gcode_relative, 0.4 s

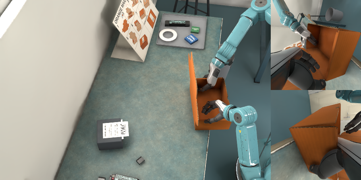R 549 -106 826, 64 5 -77, -14 99 -5, 4, tips 13 38 123, 19 56 124, 5 57 124. L 501 125 918, 63 15 -76, -16 99 7, 32, tips 15 -23 124, 21 -70 125, 4 -70 125. Base. Camera 577 889 2114, 18 -57 -80, -97 -23 -5

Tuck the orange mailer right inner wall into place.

T1 G91 G1 X0.2 Y0.5 Z-5.0 A0.0 B0.0 C0.0 S0.0
T2 G91 G1 X0.0 Y0.0 Z0.0 A0.0 B0.0 C0.0 S32.0
